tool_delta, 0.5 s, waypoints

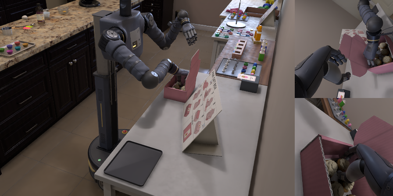R 282 924 1710, 32 94 -11, 87 -25 43, 36, tips 15 21 124, 24 73 125, 6 72 125, -10 40 62, -22 39 56. L 298 687 1847, 34 86 -39, 9 38 92, 32, tips 15 -23 124, 21 -70 125, 4 -71 125, -12 -71 121, -28 -73 109. Base. Camera 964, 1 52 86, 100 -3 0

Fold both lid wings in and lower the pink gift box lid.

R491505427500499496511t500495500i500505500m500506500r500500502l500500502 L500500500500500500501t499500500i500500500m500500500r500500500l500500500 B500500500
